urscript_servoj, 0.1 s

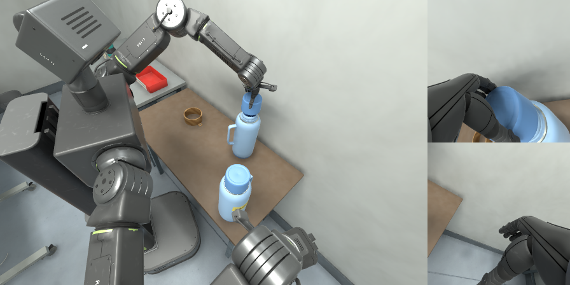R joints -62 71 90 126 87 -81 17, 358 -443 400, 0 0 -100, 100 0 0, 81, tips 13 -10 103, 18 89 104, 3 90 105, -11 90 102, -24 88 86. L joints 128 4 -133 84 101 -76 116, 575 65 364, 0 0 -100, -65 -76 0, 75, tips 12 4 105, 18 -82 105, 4 -83 105, -10 -78 102, -23 -77 91. Torso joints 739. Base. Camera 186 -461 872, 24 58 -78, 93 -38 0
servoj([-1.0888, 1.2338, 1.5701, 2.2006, 1.5231, -1.4134, 0.2967]) # right
rq_move(0) # right
set_thumb([0.013, -0.010, 0.103]) # right
set_index([0.018, 0.089, 0.104]) # right
set_middle([0.003, 0.090, 0.105]) # right
set_ring([-0.011, 0.090, 0.102]) # right
set_little([-0.024, 0.088, 0.086]) # right
servoj([2.2320, 0.0618, -2.3195, 1.4706, 1.7585, -1.3351, 2.0320]) # left
rq_move(19) # left
set_thumb([0.012, 0.004, 0.105]) # left
set_index([0.018, -0.082, 0.105]) # left
set_middle([0.004, -0.083, 0.105]) # left
set_ring([-0.010, -0.078, 0.102]) # left
set_little([-0.023, -0.077, 0.091]) # left
set_torso([0.739])
set_base([0.000, 0.000, 0.0000])

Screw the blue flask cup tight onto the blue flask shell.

servoj([2.1817, 0.0538, -2.3361, 1.4743, 1.7303, -1.3072, 2.0760]) # left
rq_move(67) # left
set_thumb([0.011, -0.025, 0.106]) # left
set_index([0.018, -0.063, 0.106]) # left
set_middle([0.004, -0.070, 0.105]) # left
set_ring([-0.010, -0.074, 0.102]) # left
set_base([0.000, 0.000, 0.0001])
